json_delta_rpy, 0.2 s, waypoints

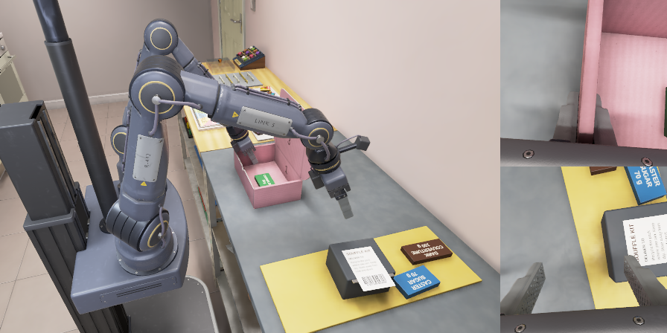R 535 -297 184, 41 -8 -91, -18 -98 0, 82. L 470 175 22, 41 -1 -91, -2 -100 0, 10. Base. Camera 135 -818 708, 25 79 -56, 95 -31 0

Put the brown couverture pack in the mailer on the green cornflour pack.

{"right": {"position": {"x": 55.1, "y": -27.8, "z": -22.4}, "rotation": {"roll": -0.2, "pitch": -1.5, "yaw": 2.3}, "grip": 0.64}, "left": {"position": {"x": 1.0, "y": 1.6, "z": -11.4}, "rotation": {"roll": -0.1, "pitch": -2.0, "yaw": 0.4}, "grip": 0.08}, "base": {"forward": 0.1, "left": 0.0, "turn_left": 0.0}}
